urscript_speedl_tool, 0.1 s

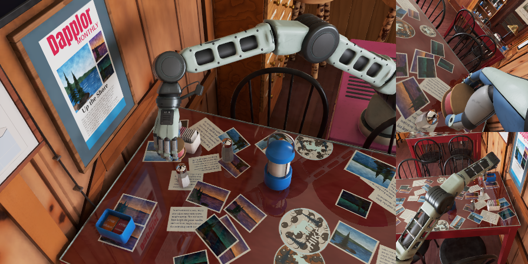R -127 699 636, -1 100 0, -14 0 -99, 50, tips 13 9 104, 18 71 105, 3 72 105, -11 68 102, -23 68 92. Camera 1649, -7 71 70, 100 9 0

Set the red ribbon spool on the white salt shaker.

speedl(in_tool([-0.003, -0.009, 0.002, 0.00, 0.00, 0.00]), a=5)
rq_move(145)
set_thumb([0.000, 0.000, 0.000])
set_index([0.000, 0.000, 0.000])
set_middle([0.000, 0.000, 0.000])
set_ring([0.000, 0.000, 0.000])
set_little([0.000, 0.000, 0.000])
